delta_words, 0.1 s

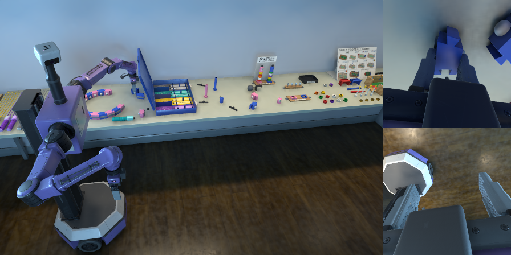R -310 984 750, 0 100 0, 16 0 -99, 94. L -463 1190 1960, 0 100 0, 25 0 -97, 35. Base. Camera 1234, 2 63 77, 100 -3 0

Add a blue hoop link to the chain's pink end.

R right 0 tipaway 0 L right 0 tipaway 0 close 10 B500500500
